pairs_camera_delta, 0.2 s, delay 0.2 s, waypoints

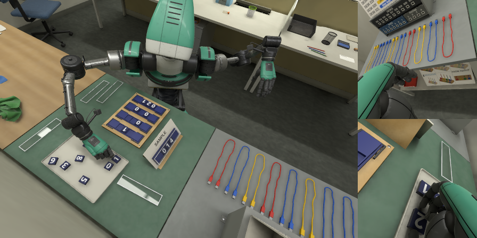R -358 165 853, -9 58 81, 82 50 -27, 25, tips 16 19 107, 16 74 108, 7 44 74, -10 40 66, -21 39 60. L 408 -169 920, -9 59 80, -1 -81 59, 96, tips 15 12 123, 21 -106 124, 4 -106 125, -13 -107 122, -28 -104 102. Base. Camera 821, 9 -59 -81

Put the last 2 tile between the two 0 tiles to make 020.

R: position x=+0 y=+0 z=-1 rotation rx=-0.1 ry=-0.3 rz=-0.2 grip=-1 thumb thumb_x=-1 thumb_y=+0 thumb_z=+0 index index_x=+0 index_y=+1 index_z=+0 middle middle_x=+0 middle_y=+0 middle_z=-1 ring ring_x=+0 ring_y=+0 ring_z=+0 little little_x=+0 little_y=+0 little_z=+0 | L: position x=-1 y=+0 z=+0 rotation rx=+0.3 ry=+0.1 rz=-0.2 | base forward=+0 left=+0 turn_left=+0.0
